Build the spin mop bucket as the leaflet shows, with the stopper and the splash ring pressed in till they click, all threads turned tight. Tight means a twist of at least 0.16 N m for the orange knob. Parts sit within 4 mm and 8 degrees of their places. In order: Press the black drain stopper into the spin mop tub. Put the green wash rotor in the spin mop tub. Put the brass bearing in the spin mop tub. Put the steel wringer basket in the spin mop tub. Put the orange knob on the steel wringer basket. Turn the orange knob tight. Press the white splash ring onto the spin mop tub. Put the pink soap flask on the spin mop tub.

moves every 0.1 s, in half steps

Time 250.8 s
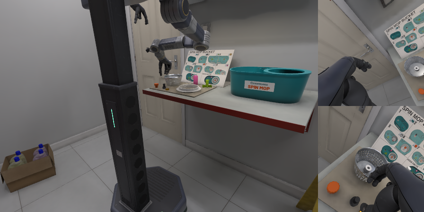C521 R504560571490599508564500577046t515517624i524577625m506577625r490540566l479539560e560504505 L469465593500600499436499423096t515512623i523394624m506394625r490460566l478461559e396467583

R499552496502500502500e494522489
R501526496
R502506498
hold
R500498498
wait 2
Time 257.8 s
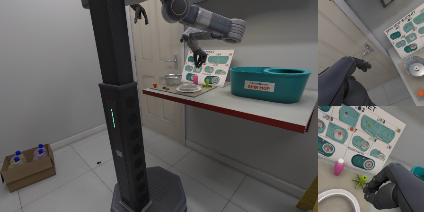C521 R565545550493599512586500550000t515541624i524550626m507550625r490541561l478540555e587497463 L469465593500600500436499423096t515512623i523394624m506394625r490460566l478461559e396467583

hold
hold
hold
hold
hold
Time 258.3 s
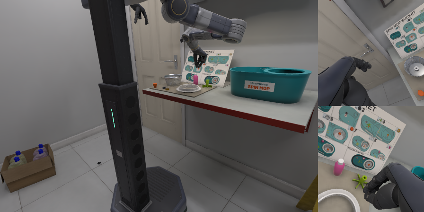C521 R565545550493599512586500550000t515541624i524550626m507550625r490541561l478540555e587497463 L469465593500600500436499423096t515512623i523394624m506394625r490460566l478461559e396467583

hold
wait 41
B494500500
B485500500
B474500500
B464500500
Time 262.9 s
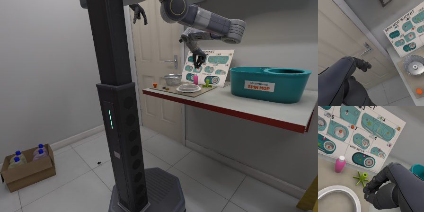C521 R562546546493599512586500550000t515541624i524550626m507550625r490541561l478540555e583497458 L466465590499600499436499423096t515512623i523394624m506394625r490460566l478461559e392467579

B454500500
B446500500
B441500500
B437500500
B434500500
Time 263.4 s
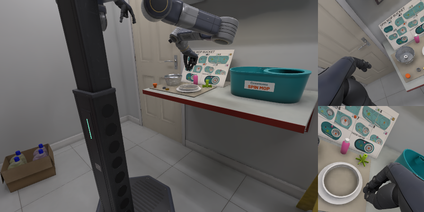C521 R542545522493599512586500550000t515541624i524550626m507550625r490541561l478540555e564497436 L446465566500600500436500423096t515512623i523394624m506394625r490460566l478461559e373467556

B433500500
B435500500
B438500500
B442500500
R502502500 B448500500
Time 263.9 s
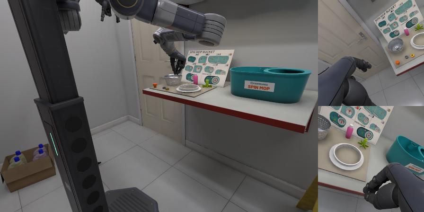C521 R520545495493599512586500550000t515541624i524550626m507550625r490541561l478540555e542497409 L423465538500600500436500423096t515512623i523394624m506394625r490460566l478461559e351467529

B456500500
B466500500
B476500500
B486500500
hold
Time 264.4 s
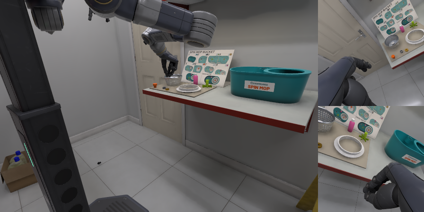C521 R509545482493599512586499550000t515541624i524550626m507550625r490541561l478540555e531497396 L412464525500600500436500423096t515512623i523394624m506394625r490460566l478461559e341467516

hold
hold
hold
hold
hold
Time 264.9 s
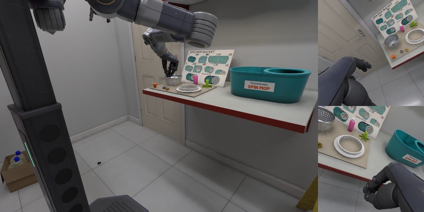C521 R509545483493599512586500550000t515541624i524550626m507550625r490541561l478540555e531497396 L413465526500600499436499423096t515512623i523394624m506394625r490460566l478461559e341467516

hold
hold
hold
hold
L499498496
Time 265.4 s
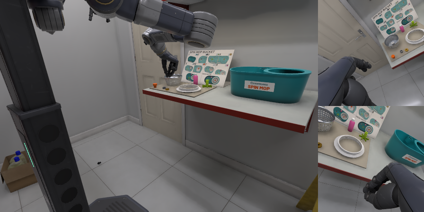C521 R509545483493599512586500550000t515541624i524550626m507550625r490541561l478540555e531497396 L413465526500600499436499423096t515512623i523394624m506394625r490460566l478461559e341467516

hold
hold
hold
hold
hold
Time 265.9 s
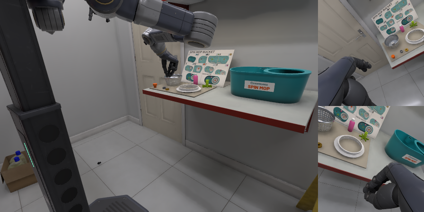C521 R509545482493599512586500550000t515541624i524550626m507550625r490541561l478540555e531497396 L413465526500600500436499423096t515512623i523394624m506394625r490460566l478461559e340467516

hold
hold
hold
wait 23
B500504498
B501510496
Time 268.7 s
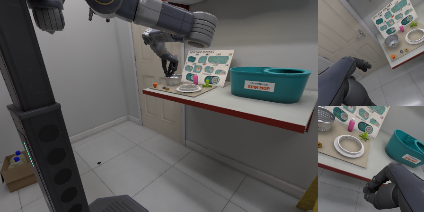C521 R509545482493599512587500550000t515541624i524550626m507550625r490541561l478540555e531497396 L413464526500600500436499423096t515512623i523394624m506394625r490460566l478461559e340467516

B502517492
B502523490
B502530487
B503536484
B504541481
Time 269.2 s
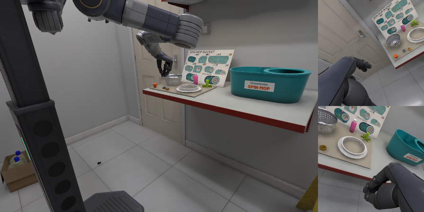C521 R502545489494599513589500546000t515541624i524550626m507550625r490541561l478540555e521497400 L408465537500600500432500426096t515512623i523394624m506394625r490460566l478461559e335467529

B505546480
B505550478
B506554475
B506558473
B506561473
